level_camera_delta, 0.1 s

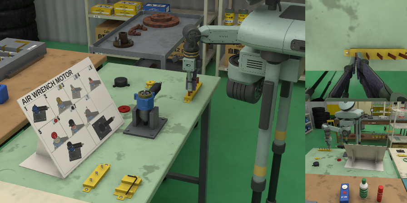R 155 847 1829, 0 100 0, 35 0 94, 2. Base. Camera 905, -1 45 89, 100 1 0

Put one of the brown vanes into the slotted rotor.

R500497500500500500498 B500500500
